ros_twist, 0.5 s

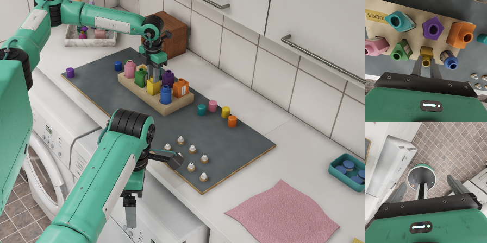R 471 -172 305, 0 0 -100, 0 -100 0, 110. L 450 608 113, 0 1 -100, 69 -72 0, 21. Base. Camera 572 -866 1101, 0 78 -63, 100 3 3

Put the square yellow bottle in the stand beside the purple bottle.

right_twist: {linear: {x: 0.000, y: 0.000, z: 0.000}, angular: {x: 0.00, y: 0.00, z: 0.00}}
right_gripper: {position: 0.110}
left_twist: {linear: {x: -0.001, y: -0.001, z: -0.009}, angular: {x: 0.00, y: 0.00, z: 0.00}}
left_gripper: {position: 0.000}
cmd_vel: {linear: {x: 0.000, y: 0.000}, angular: {z: 0.000}}
